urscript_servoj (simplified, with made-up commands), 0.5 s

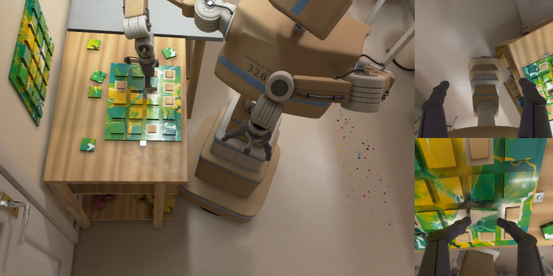R joints 78 108 -107 138 -65 -13 -82, 111 -447 56, -3 10 -99, -95 -31 0, 45, tips 0 -31 146, 0 30 147. L joints 132 -12 -108 81 -70 44 -86, 346 -3 295, 0 0 -100, 0 -100 0, 126, tips 0 75 146, 0 -74 147. Torso joints 524. Base. Camera 892 -63 1328, -45 -6 -89, -38 92 14
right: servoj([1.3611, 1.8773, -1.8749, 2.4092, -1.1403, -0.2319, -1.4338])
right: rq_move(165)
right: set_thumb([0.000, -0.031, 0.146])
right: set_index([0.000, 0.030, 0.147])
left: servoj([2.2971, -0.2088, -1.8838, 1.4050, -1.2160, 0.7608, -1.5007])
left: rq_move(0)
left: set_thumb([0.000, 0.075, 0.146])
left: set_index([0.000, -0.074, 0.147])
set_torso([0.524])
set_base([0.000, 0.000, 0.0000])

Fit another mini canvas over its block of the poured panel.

right: servoj([1.3296, 1.8444, -1.9257, 2.4135, -1.0908, -0.2803, -1.5414])
right: rq_move(194)
right: set_thumb([0.000, -0.019, 0.143])
right: set_index([0.000, 0.013, 0.143])
left: servoj([2.2969, -0.2084, -1.8831, 1.4060, -1.2158, 0.7597, -1.4999])
